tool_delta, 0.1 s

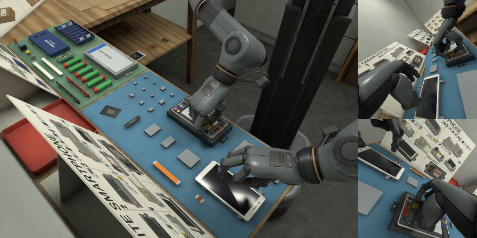R 72 576 496, 1 100 -1, -81 0 -58, 7, tips 17 29 108, 25 61 109, 6 44 71, -13 41 63. L 134 530 312, -33 94 8, 91 34 -23, 60, tips 17 -8 124, 27 -84 125, 6 -85 124, -13 -41 67. Camera 604, 0 74 67, 100 1 0

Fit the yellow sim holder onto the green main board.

R499500493500500500508t500493501i501510500m500500502r500500502 L500500500500500500501t500501500i500500500m500500500r500500500
